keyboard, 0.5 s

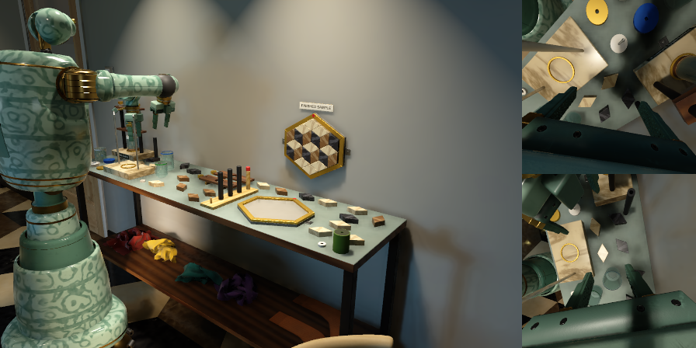R -483 328 1882, -22 96 17, 62 1 79, 56. L -630 395 1942, 0 100 0, 2 0 100, 110. Base. Camera 1305, 0 29 96, 100 0 0

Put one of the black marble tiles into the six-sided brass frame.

R> f40 L> a1 f40
